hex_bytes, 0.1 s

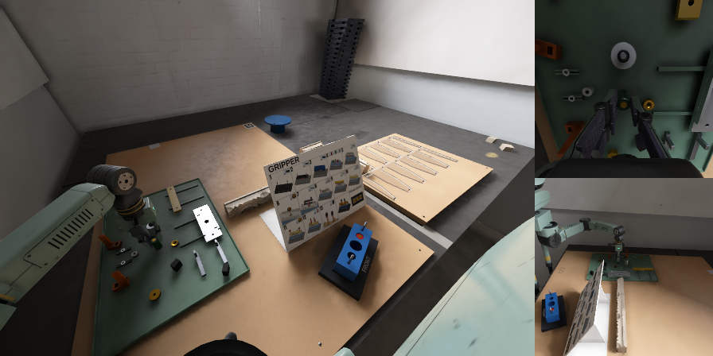R -368 518 341, 0 100 1, 85 0 53, 20. Base. Camera 577, 0 62 79, 100 0 0

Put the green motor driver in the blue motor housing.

8018007C1800800800EAE800800800
